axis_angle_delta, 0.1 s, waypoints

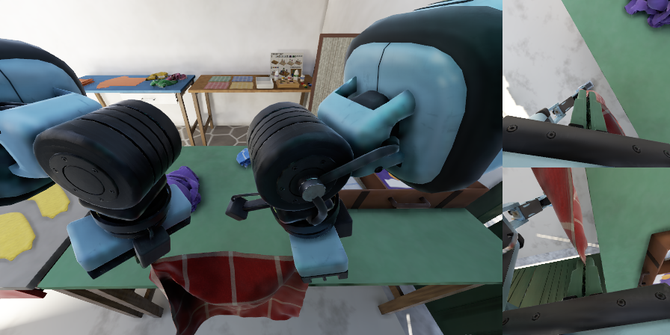R 275 -104 1098, -3 -34 -94, 100 0 -3, 2. L 275 164 1096, -3 28 -96, 71 -67 -22, 3. Base. Head 0 41. Camera 168 0 1378, 75 0 -66, 0 -100 0

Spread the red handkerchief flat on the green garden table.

right position: 0.2 0.0 -3.4; rotation: 0.25 -0.95 0.22 1.3; gripper: 0.0
left position: 0.1 0.0 -3.4; rotation: 0.73 0.68 -0.05 1.8; gripper: 0.6
base: 0.0 0.0 0.0
head: 0.0 1.0
